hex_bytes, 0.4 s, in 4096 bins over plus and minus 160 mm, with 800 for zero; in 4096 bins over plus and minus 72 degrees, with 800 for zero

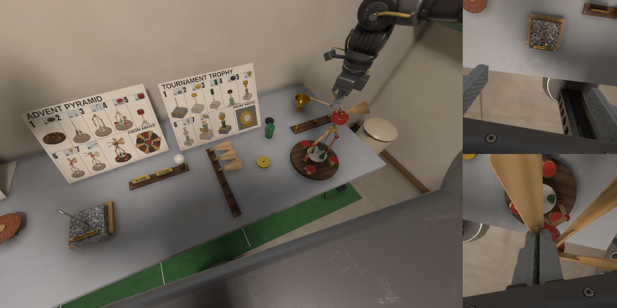R 349 427 505, 4 100 -3, 64 0 77, 3. L -528 241 204, 0 100 0, 96 0 30, 110. Base. Head -17 54. Camera 1490, 0 81 58, 100 0 0

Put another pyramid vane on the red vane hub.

80480381B7F6807802FFF800800800800800800000800800800800800
